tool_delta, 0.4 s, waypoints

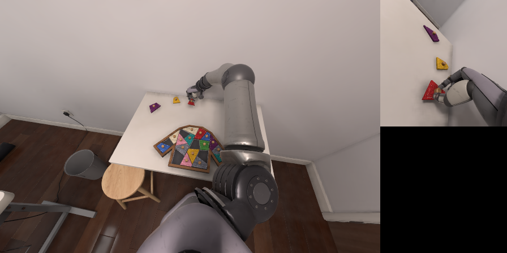R 8 570 596, 0 100 0, -87 0 49, 4, tips 13 26 105, 13 49 105, 5 37 60, -8 33 53. Base. Head -40 55. Camera 602, 0 82 57, 100 0 0

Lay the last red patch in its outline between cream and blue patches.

R554494447500500541497t501508498i501492498m500500497r500500498 B500499501 E501500
